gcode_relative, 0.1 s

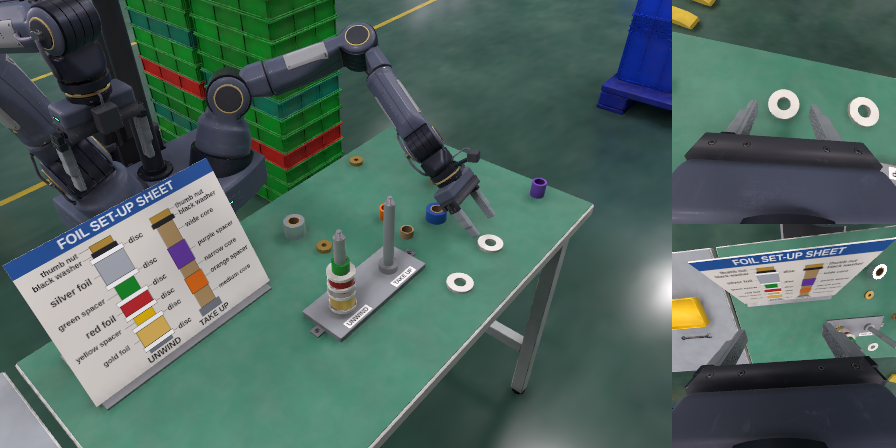R 372 -245 1215, 0 0 -100, 0 100 0, 110. L 681 400 855, 70 9 -71, 13 -99 0, 74. Base. Camera 1154 -540 1699, -55 54 -64, 73 68 -4

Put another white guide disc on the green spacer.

T2 G91 G1 X1.1 Y0.7 Z-0.8
